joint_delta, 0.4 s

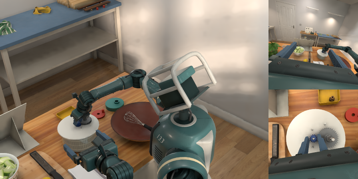R joints 86 61 -89 95 -118 79 73, 552 -392 144, 36 -26 -89, -58 -81 1, 29. L joints 63 53 10 117 -77 80 5, 378 253 568, 62 -78 -7, -78 -62 -4, 110. Torso joints 496. Base. Camera 155 1146 1345, 5 -84 -55, -100 -2 -5

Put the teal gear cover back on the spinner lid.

R509501506502507512495500 L500500501500500500500500 B500500500
